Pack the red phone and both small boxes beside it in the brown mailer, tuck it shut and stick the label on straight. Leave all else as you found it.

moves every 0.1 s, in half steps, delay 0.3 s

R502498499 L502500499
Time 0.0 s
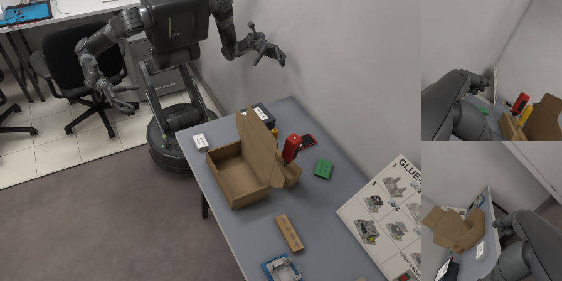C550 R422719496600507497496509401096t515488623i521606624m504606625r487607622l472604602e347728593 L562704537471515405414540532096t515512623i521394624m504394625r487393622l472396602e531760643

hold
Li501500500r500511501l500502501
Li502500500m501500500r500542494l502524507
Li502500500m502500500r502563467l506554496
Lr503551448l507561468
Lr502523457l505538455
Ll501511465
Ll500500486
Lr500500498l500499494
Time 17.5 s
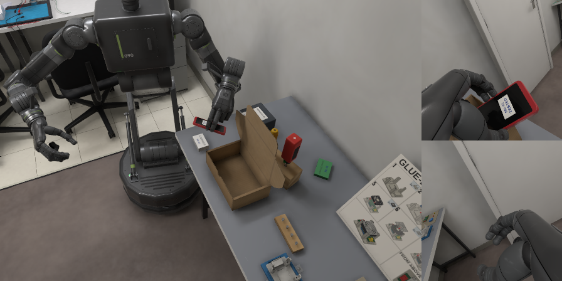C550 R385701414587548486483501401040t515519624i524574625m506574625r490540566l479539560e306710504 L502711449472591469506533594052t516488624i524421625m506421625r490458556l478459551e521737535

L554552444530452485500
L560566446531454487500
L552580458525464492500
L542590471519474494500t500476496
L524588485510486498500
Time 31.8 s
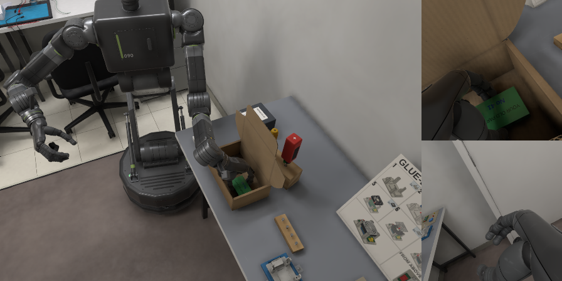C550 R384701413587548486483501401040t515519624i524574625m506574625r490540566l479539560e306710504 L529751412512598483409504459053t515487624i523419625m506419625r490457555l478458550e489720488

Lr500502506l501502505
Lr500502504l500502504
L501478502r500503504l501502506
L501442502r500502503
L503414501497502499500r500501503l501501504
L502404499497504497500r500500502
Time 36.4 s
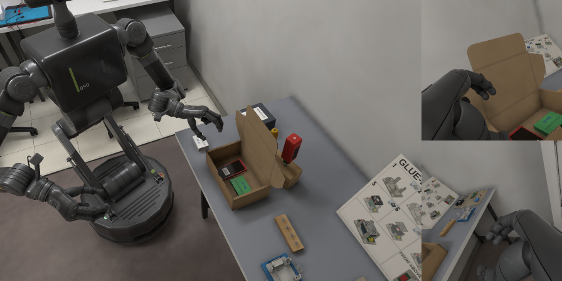C550 R425701364578548541546501411040t515519624i524574625m506574625r490540566l479539560e306710395 L502715445560571462422561491060t515491624i523416625m506416625r490460566l479461559e458740529

B527440587
B526440586
B526440585
B525441583
B525442583
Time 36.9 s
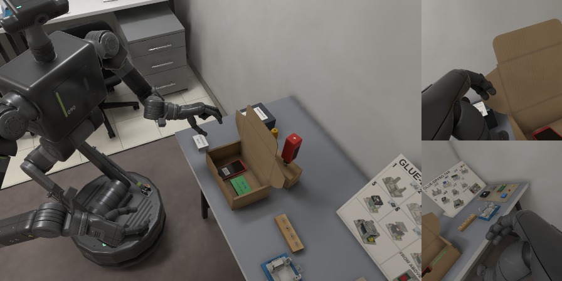C550 R455701352560548564572501431040t515519624i524574625m506574625r490540566l479539560e332710343 L502715453569571482428561467060t515491624i523416625m506416625r490460566l479461559e434740519

B525444581
B524445578
B522447574
B522449572
B521452568
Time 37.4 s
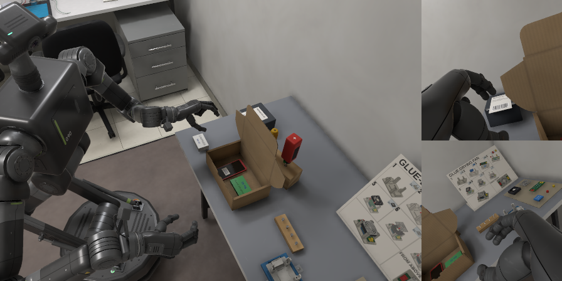C550 R486701349538548579590501456040t515519624i524574625m506574625r490540566l479539560e373710303 L500715460571571504442561446060t515491624i523416625m506416625r490460566l479461559e415740501

B519455565
B517458559
B516461555
B514464551
B512469545
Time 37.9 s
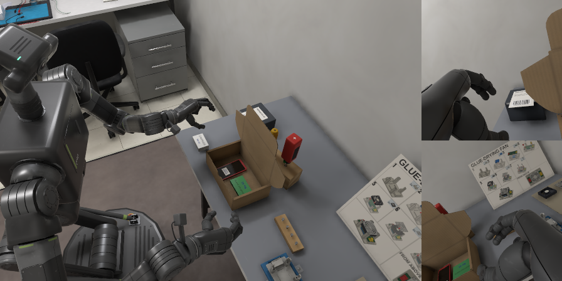C550 R512701354516548586598501481040t515519624i524574625m506574625r490540566l479539560e415710280 L497715465567571522458561433060t515491624i523416625m506416625r490460566l479461559e403740483

B511472539
B510475534
B508480528
B506484523
B504488516
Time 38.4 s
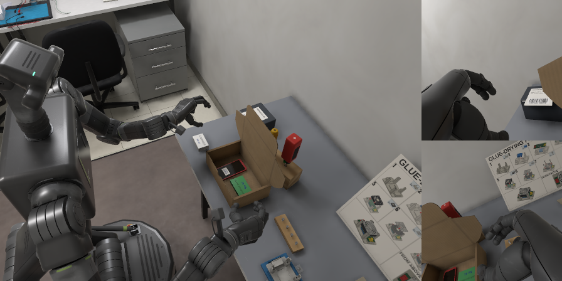C550 R528701362501548588600501498040t515519624i524574625m506574625r490540566l479539560e447710272 L494715468562571534470561427060t515491624i523416625m506416625r490460566l479461559e399740468

B502493510
hold
hold
hold
hold
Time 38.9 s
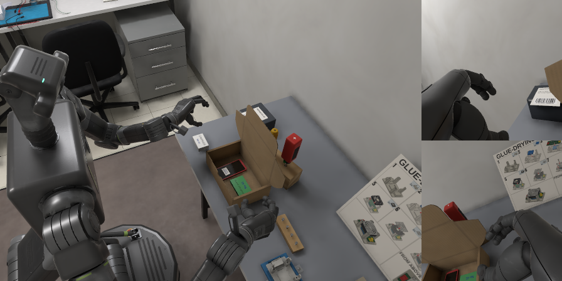C550 R534701365495548588600501505040t515519624i524574625m506574625r490540566l479539560e461710270 L493715469560571538475561425060t515491624i523416625m506416625r490460566l479461559e397740462

hold
hold
hold
hold
L499514503492516506500
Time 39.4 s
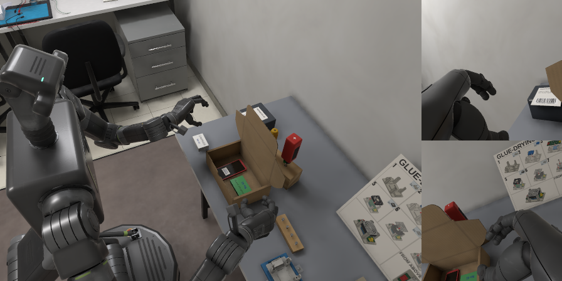C550 R533701365495548588600501505040t515519624i524574625m506574625r490540566l479539560e461710270 L492715469560571538475561425060t515491624i523416625m506416625r490460566l479461559e398740462

L501530502484532513500
L502540504478542516500
L502540504477542517500
L501542502477542517500
L501542502477540517500e461466560
L501544502477540517500
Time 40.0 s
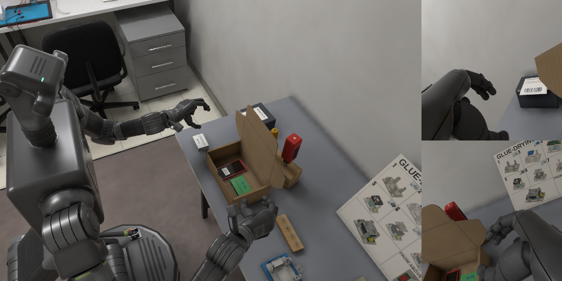C550 R533701365495548588600501505040t515519624i524574625m506574625r490540566l479539560e461710270 L493721468560578521458552426060t515491624i523416625m506416625r490460566l479461559e392739468

L498544501475542517500
L496544502475542517500
L494546502474542516500
L492546501474540516500
L490544502475536513500
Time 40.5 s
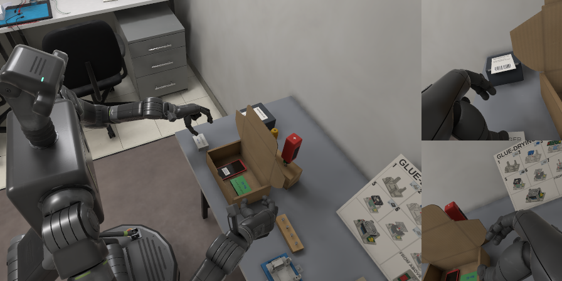C550 R533701365495548588600501505040t515519624i524574625m506574625r490540566l479539560e461710270 L493732467548586484427529439060t515491624i523416625m506416625r490460566l479461559e382730482

L494528502483524507500
L498512501493510503500
hold
hold
hold
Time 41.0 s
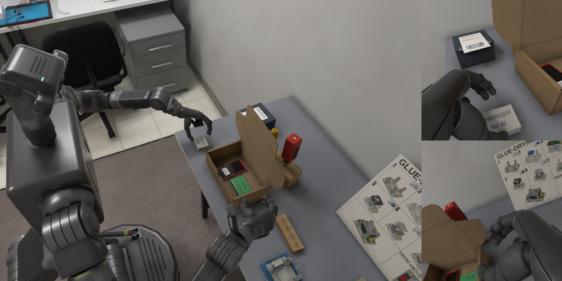C550 R533701365495548588600501505040t515519624i524574625m506574625r490540566l479539560e461710270 L490743466528585455408510461060t515491624i523416625m506416625r490460566l479461559e378721492

hold
hold
L499500503
hold
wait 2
L500520500t500497500i500501500m500501500
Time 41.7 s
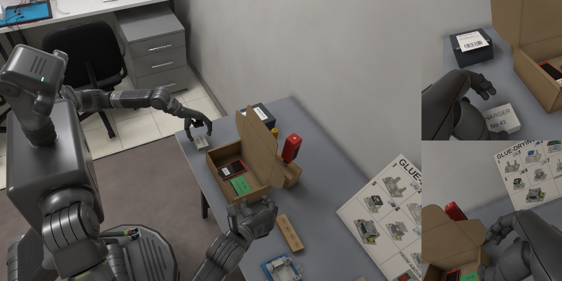C550 R533701365495548588600501505040t515519624i524574625m506574625r490540566l479539560e461710270 L490743466527584454408509462060t515491624i523416625m506416625r490460566l479461559e378720492

L500540500t500492500i500503500m500503500r500500499l500499499
L500546500t500498500i500501500m500501500r499500500l500499500
L498536501t500493500i500504500m500504500r500500499l500500499
L500520500t500503500i500501500m501500500r500500501l500500501
Lm501500500
Li500499500m500499500
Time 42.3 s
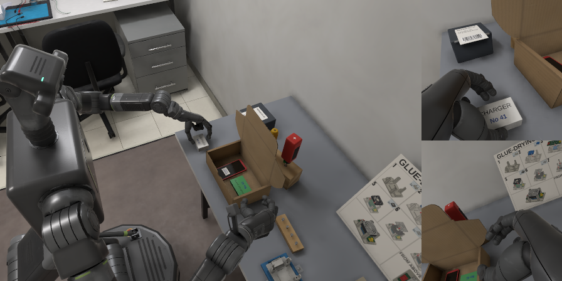C550 R533701365495548588600501505040t515519624i524574625m506574625r490540566l479539560e461710270 L490750466527584454408509462053t515486624i523418625m506418625r490460565l479461559e377722491

L499502498t499499500i500503500m499503500
Lt499496500i500509500m499509500
Li500510500m500511500
Lt499496500i500505500m500505500
Lt499499500i500501500m501500500
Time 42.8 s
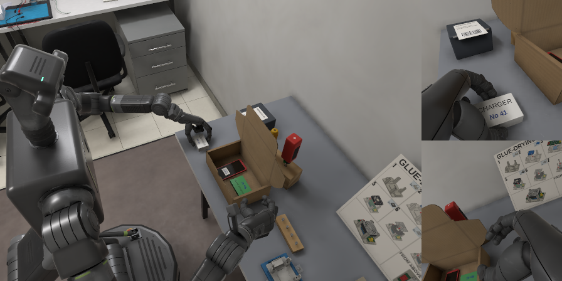C550 R533701365495548588600501505040t515519624i524574625m506574625r490540566l479539560e461710270 L490752466527584454408509462050t516485624i523420625m506420625r490460566l479461560e377723490

Lt500493499i500502499m500501499r500500499l500500499
Lt500488498i499505499m500505498r500500497l500500497
Lt500485498i499507499m499506498l501500497
Lr500500497
L500496500t500485498i500508499m500507499r500500497l501499498
L500488500l501500498
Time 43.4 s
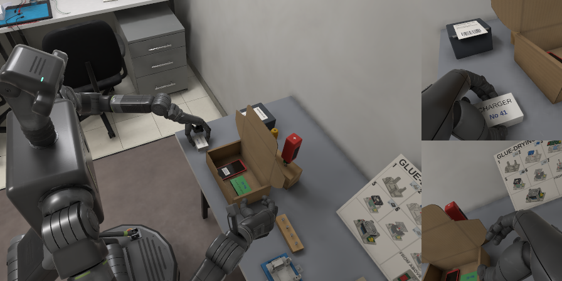C550 R533701365495548588600501505040t515519624i524574625m506574625r490540566l479539560e461710270 L490752466527585454408508462042t516483624i523426625m506426625r490460564l478461558e377723490

L501474502r500500497l500500498
L501462502r500500497l500500498
L500452500t501490499i499506499m499505499l500500498
L500448500r500499497l500499498
L498464501l500499498
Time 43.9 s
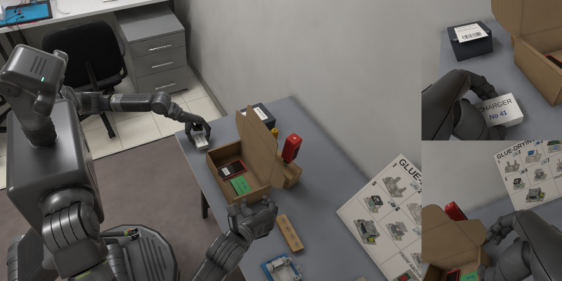C550 R533701365495548588600501505040t515519624i524574625m506574625r490540566l479539560e461710270 L490749466527584454408509462041t515483624i524426625m507427625r490460560l479460555e377722491

hold
Lt501487498m500505498r499499499l500499499
Lt501486498i499507499m500506498
Lt501484498i499508499m500507498r499498499
L513480486497500499500
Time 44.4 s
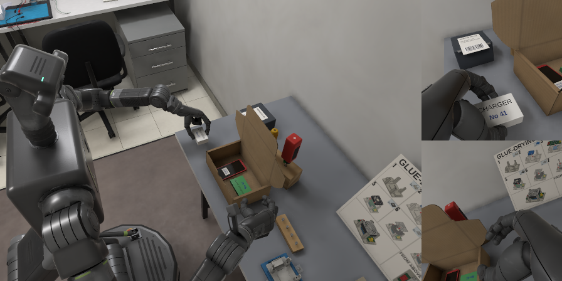C550 R533701365495548588600501505040t515519624i524574625m506574625r490540566l479539560e461710270 L490741466527585454408509462042t515483624i524426625m506427626r490459557l479459552e379720493

L535444459494500496500
L556420432492500492500
L565420418493500494500
L570436409494500496500
L571450402
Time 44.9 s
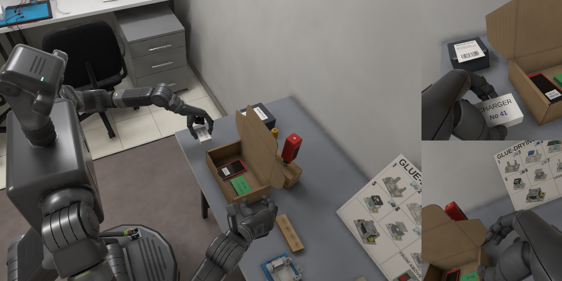C550 R533701365495548588600501505040t515519624i524574625m506574625r490540566l479539560e461710270 L495734461529583452408509462041t516483625i523426626m506427625r490457556l478458551e383721492

L572464395
L573472392501500502500
L573486390503498503500
L571502393506496504500
L563530408508496503500e571484443
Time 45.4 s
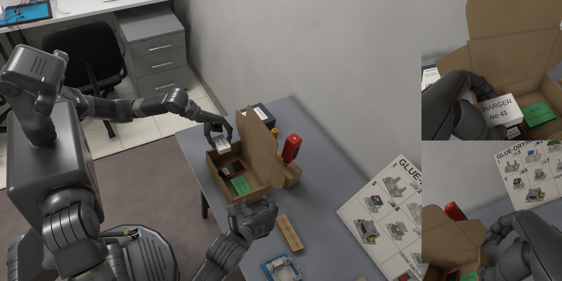C550 R533701365495548588600501505040t515519624i524574625m506574625r490540566l479539560e461710270 L513721436530580449408510461041t516483625i523426626m506427625r490457556l478458551e409724481

L551564430508496503500e541488465
L532586462e510504478
L512586486
L499578498500500500500
L494568502
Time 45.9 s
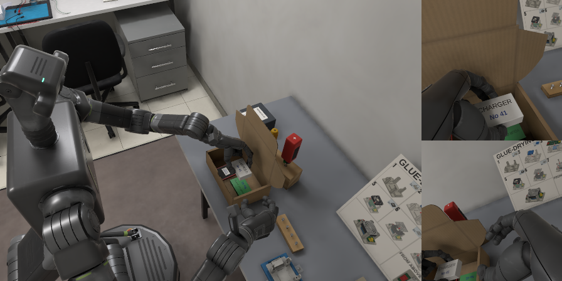C550 R534701365495548588600501505040t515519624i524574625m506574625r490540566l479539560e461710270 L529729413528584454409509460041t516483625i523426626m506427625r490457556l478458551e430722465

L497550503t501489498i500506499m500504499
L496536502
L498520501
L498510501t502489498
hold
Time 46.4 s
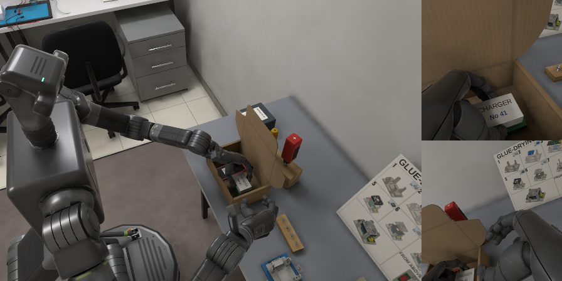C550 R533701365495548588600501505040t515519624i524574625m506574625r490540566l479539560e461710270 L530746412528585455409509460041t516483625i524426626m506427625r490457556l478458551e426727462

hold
Lt500494499i500503499m500502499
Lt499500500i499500500m499500500
Lt500501500i500499500m500499500
Lt500502500i500498500m500498500
Lt500502500i500498500m500498500
Lt500503500i500497500m500497500
Lt499504500i500494500m500494500r500500503l500501501
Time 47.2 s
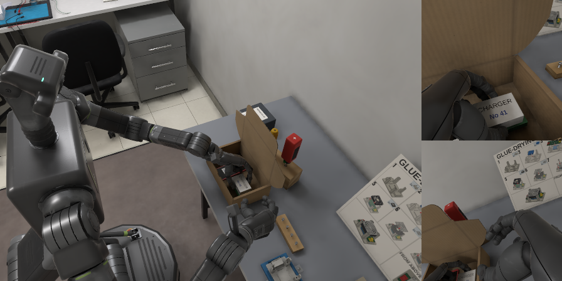C550 R533701365495548588600501505040t515519624i524574625m506574625r490540566l479539560e461710270 L529748412528584454409509460044t516485624i524425626m506426625r490457556l478458551e425728461

Lt499501500i500495500r500501504l501502505
Li500497500r500502507l500501504
Ll500501503
L498478501r500499503l500500502
L498442501r500500502
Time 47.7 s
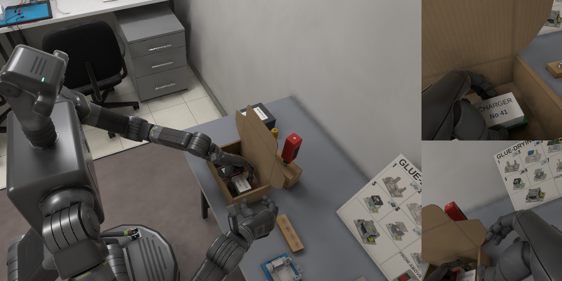C550 R534701365495548588600501505040t515519624i524574625m506574625r490540566l479539560e461710270 L530748412528584455409509460054t516488624i524419626m506419625r490458559l478460554e425728461

R517492514495498498500t500506500i500496500m500496500e525508522 L498412501r500500502l501500502e528472514
R552484541487492495500e568504556 L496400502r500501502
R580478564479488492500i500496500m500496500e600492585 L487400514497498499500t500494500i500506500m500506500r500501502l501501503
R590478572475486491500t500501500m500499500 L469398533492498497500t500488500i500511500m500511500
R586486578472486495500t500509498i500496499m500496499r500500499l500500499 L455404557489496494500t500488500i500512500m500512500l500500501
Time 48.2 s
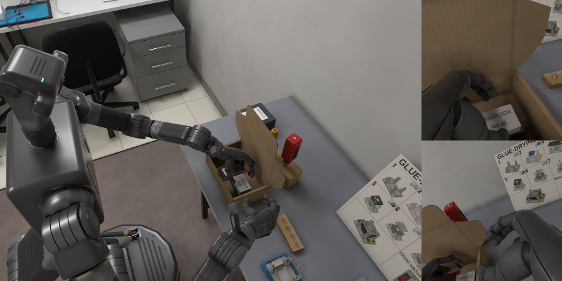C550 R536700367495550586600501506035t515522624i524572625m506572625r490540566l479539560e463710271 L529736412529584455409509459054t515488624i524419626m506419625r490459565l478460557e428725463

R577498587471484497500t500501500i500499500m500498500r500500499 L446412578486492493500t500499500i500502500m500501500
R553504573475486498500t500506499i500497500m500497500 L446424591486490493500t500495499i500504499m500503499r500500498l500500499
R526504539t501515496i499492499m500493498r500501498l500500498 L450432600488490492500t500498500i500503500m500503500r501500500l501500500
Rt500501500i500499500m500499500r500500501l500500501 L458436605489490494500i500504500r501500500
Rt500493502m500502501r500500501l500500501 L470436607491490495500i500501500m501500500r500500501
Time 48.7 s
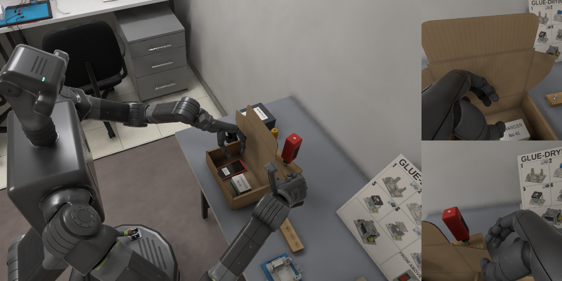C550 R557699385486568572598500519024t515529624i524568625m506568625r490540565l479539559e487705295 L521712424534579450411509455035t515478624i524429626m506428625r490460566l478461559e427720472

L489440607491490495500t500493499i499504499m500503499r499500499l500500499
L515448611492490497500t500499500i500501500m500501500r499500500l499500500e491462541
Rt500498500 L537476610490490502500t500495499i500503499m500503499r500500499l500500499
L547518599487492510500t499502501i500498501m500499501r500500501l500500501
L537536571487494510500i500498500
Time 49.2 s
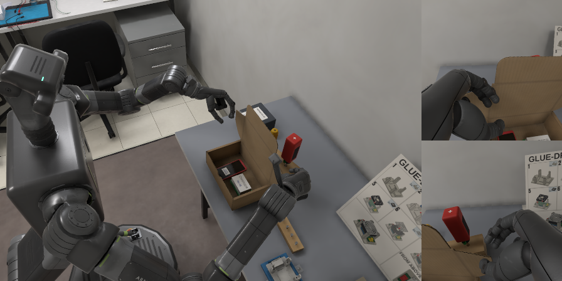C550 R559699387485571569598500521024t515527625i524567625m506567625r490540566l478539560e491703301 L515697451543573446416509446023t515472624i523434625m506433625r490460566l479461559e417716485

L518522536
L503504507498498501500t500501500
hold
hold
hold
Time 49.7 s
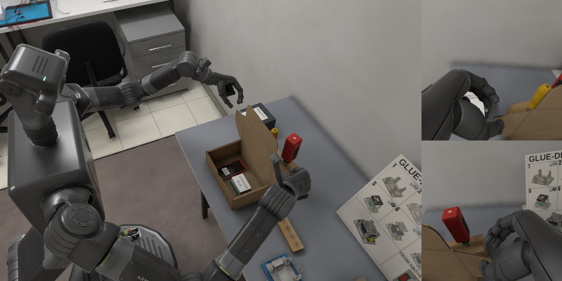C550 R559700388485571569598500521025t515526624i524567625m506567625r490540566l478539560e491703301 L523700469541570442419500442026t515473625i524433625m506432626r490460566l478461560e418711489

hold
hold
R497496499
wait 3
R496510511t500501500 L505510491t500499500i500501501m500501500
R493520520t500508498i500498500m500497499r500500499l501500499 L510520483t501492498i500502499m500504498r500500499l500500499
R490528528t500503500i500499500m500498500r500500501l501500500 L514528477t500497500i500501500m500503500l501500500
R492526527t500504500i500496500m500495500r500500501 L514526477t500496500i500505500m500505500
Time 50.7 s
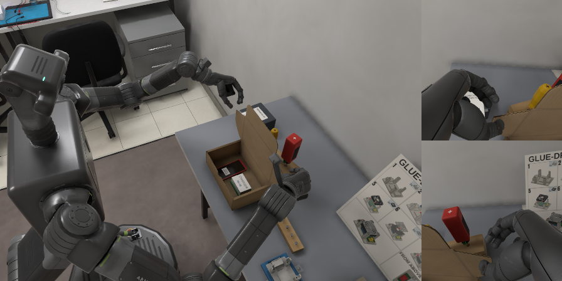C550 R559699388485571569598500521025t515526624i524567625m506567625r490540566l478539560e491703301 L523700468542571443419500441026t515474624i524433625m506432626r490460566l478461560e418711489

R490526528 L515526474i500503501
R492524527t500503500i500496500m500496500 L514524477t500497500i500505500m500504500
R495516518i500499500m500499500r500500499 L509516485t501491498i499504499m500504499l500500499
Rt501514495i499494498m500493497r500500497l500500498 Lt502480493i499510497m500510496r500500497l500500498
Rt499500500i500499500m500499500r500500499l499500500 Lt500499500i500502500m500501500r500499500l499500500
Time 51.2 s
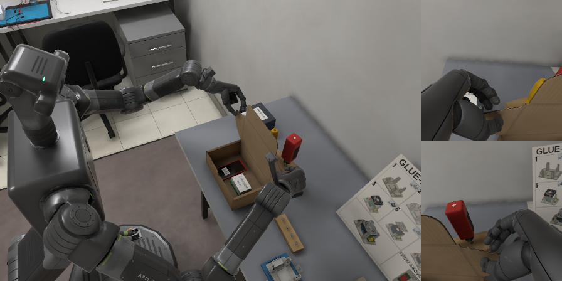C550 R558706394485570569598500521016t515531624i524564625m506563625r490540567l479539560e490707304 L527706463542571443419500441016t515468624i524437626m506438625r490460566l479461560e419714485

Rt500502500i500499500m500499500l499500500 Lt500496499i500503499m500503499r500499499l500500499
Rt501508497i499496499m500496498r500501499l500500499 Lt501487494i499507497m499508496r500499498l500499498
Rt503524490i498488496m499488495r500500497l501501497 Lt503475487i498512494m499513493l501499497
Rt499496502i501501501m500500501r500500501l501500501 Lt503477488r500500497
Rt499494502 Lt503478489i498511496m499513494r500500497l501499498
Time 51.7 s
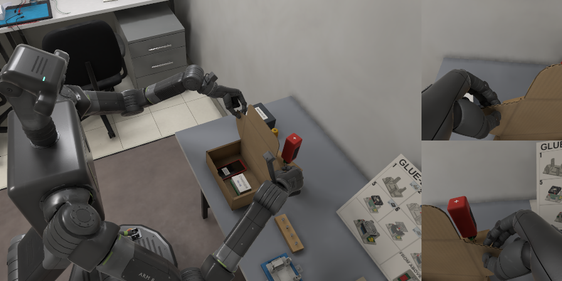C550 R557708396485571569598500521007t515537623i523560625m506559625r490540565l478539559e490708306 L528709461542571443419500441003t516460623i523443624m506442624r490459565l478461559e420715484

Rt501507497i500498499m500496498r500500501l500500501 Ll500499498
Rt503522490i498490496m500489495r500500497l500500497 Lt503478489i498512495m499514493r500500497l500500498
Rt504526487i498487495m499487493l501500497 Lt504476488i498512495m499514493l500500498
R496498500500502500500m499486493r500500497l501501497 L497498499500498500500m499514493r500499497l500499498
R495496498500516500500i498489496r500500497l501501498 L495496498500484500500
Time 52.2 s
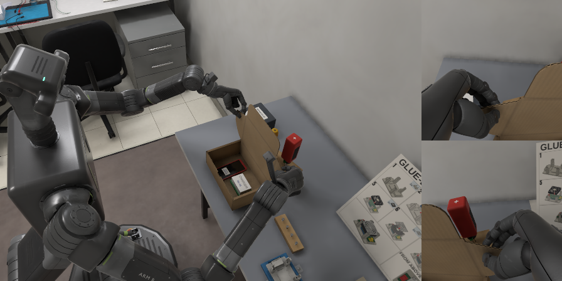C550 R557708396485571569598500521003t515540623i524558625m506558625r490540566l479539559e490708306 L528709461542571443419500441000t515457621i523446624m506444624r490459560l479459555e420715484

R490498498498530501500t503523489m500486493l500500498 L491496495500470500500
R486498497498538501500t503524488m500485492r500500497l500500498 L488498492500462500500t503476488i498512495r500499499l500500499
R483498496500538500500i498489495l500500498 L487498490500462500500
R481498497500538500500m498484492r500501497l500501498 L486498488500462500500
R480498500500540500500 L486498487500460500500
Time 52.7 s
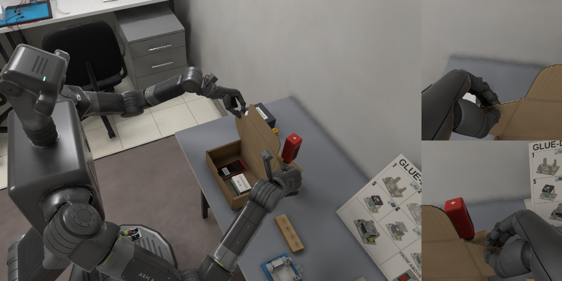C550 R557708396492571570599500511000t515543622i523555624m506557624r490540561l479540555e489709305 L528709461547571447425500433000t516458622i523446624m508444624r490458557l478458552e420717482

R478500501500542500500 L484498483500458500500m496516491
R474502500500540500500t506524488m503483491r499501499l500501499 L483498481500460500500e524510466
R472502506499540503500 L486498473501460502500e529506461
R468502512499540503500 L488500468500462500500e533504455
R462504518502538499500t507524488m502482490r500501499 L488500457501462497500t505477488m495518490e532508447
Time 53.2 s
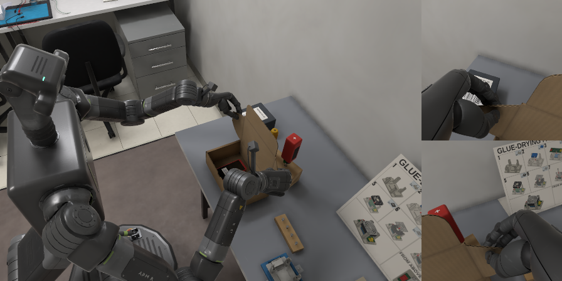C550 R553708396517570569597499477000t512543622i523554623m501557625r490541557l479541552e487715309 L525709459563570467453500412000t515458622i524447624m510443625r490458556l478458551e422722475

R456506523506536493500 L488504451503464492500e526512445
R449512524509530485500 L485508445505472482500e510520452
R450516520512522477500i497485494m498486493 L482516449509480475500t506477489i497513494m500515492e487530464
R451522512513512470500 L475524456511488469500e465536480
R451530504514504468500 L472530464514494468500i496515493m501511494
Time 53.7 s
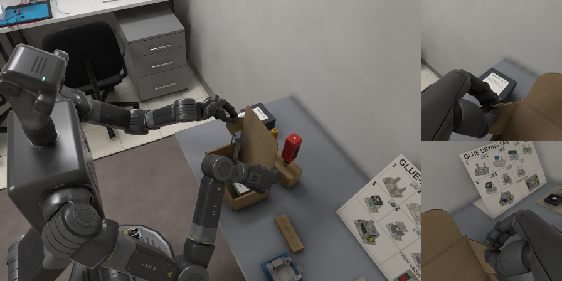C550 R547708397541569560583498445000t516544622i523557624m507555624r490542556l478542551e485720320 L522709453572569491486502401000t515457621i524446624m505444624r490458556l478458551e429724464

R451538497514498468500e450536450 L468536470514500468500t502475487m501509495
R452544495513494470500e449530443 L465542474515504470500
R456552495510492474500t501525487m500489494r500501500e450524445 L466550477514506472500
R458558494509492476500e449522448 L467556479514508477500
R465564495507492480500 L471562482511508480500
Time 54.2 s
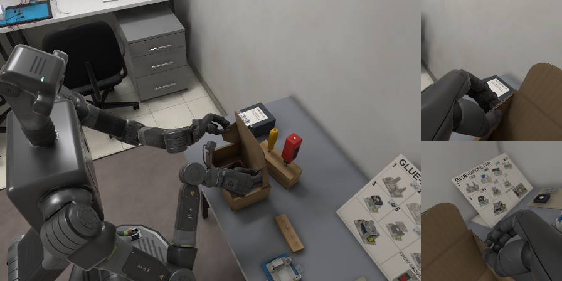C550 R537712397565547560573486433000t517543622i522558625m505554624r490542556l478542551e474729316 L515713445588547507500514401000t518458623i523444624m505448623r490458556l478458551e420732460

R471566497507494482500 L477566486510504483500
R478568499509500485500 L482568488504498485500
R483568501509504492500t500519491i499487495m501492495 L486566493501494487500t500480491i499512495m500507496e476514484
R491546504506504498500t500507498i500496499m501497499 L492546497t500493498i500504499m500502499e489506490
Rt500499500i500501500m500501500 Lt500501500i500499500m500499500
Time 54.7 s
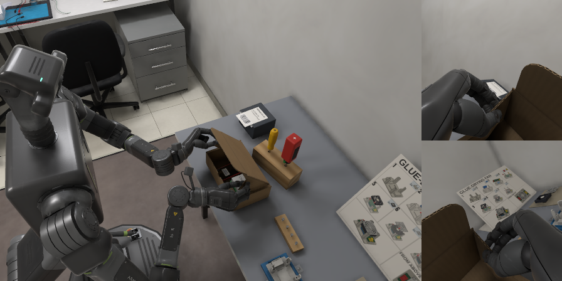C550 R528723393572525565570476433000t517543623i522558625m504554624r490543556l478542551e462734304 L507724441596525509503524403000t518459623i522444624m505447623r490458556l478458551e405738462

Rt500499500i499502500 L503508501499500503500i499498500m500498500
R501506506t500498500i499502500m499502500 L503506501t499501499i499498500m500497500
Rt500498500i500502500m499502500 Lt499502500i500498500m500497500
R500504504498498501500t499493500i500505500m500506500r500499501l500499501 Lt499507500i500495500m500493501r500501501l500501501
Rt499492501i501506500m501508501r500500503l500498504 Lt498508501i501493500m500493501r500501504l500501504
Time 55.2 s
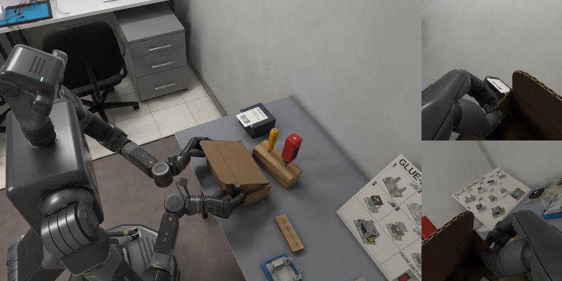C550 R526731392575518564566476429001t517541623i522560625m504555624r490543556l478542551e457737305 L505732440598518512508524403001t519460623i522442625m505446623r490458556l478458551e402740460

Rt499492501i502505500m503508501r500498506l500499503 Lt498507501m500494501l500501503
Rt499495501m502504501r500499503l501498503 Lt498504501i501499501m501497501r500501507l501502503
Ri501500500m502501500r500497504l501499504 Li501501501m501498501l501501504
Rt499498500m501499500r500498503 Lr500501505l501501504
Ri500498500r500499503l500501503 Lt500501500l500500503
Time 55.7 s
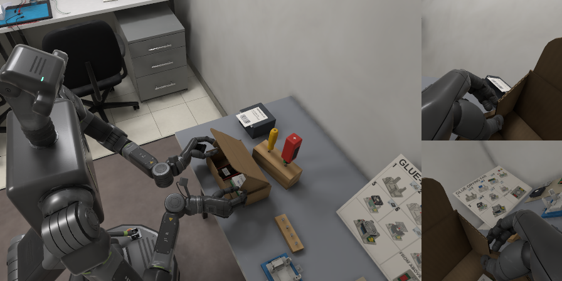C550 R526732393574519564567476430017t516533624i523568625m504564625r490542559l478540554e457737305 L505733440597519512507524403017t516468624i523435625m506438624r490459560l478460554e402740460

Ri500498500r500500502l500500502 Ll500500502
hold
Rr500501502
R489494490 L487494499
R468484470498500501500i500498500e491492465 L463486496
R470476456490494507500t500503500i500501500m500495500 L445472484506504504500t500504500i500496500m500496500
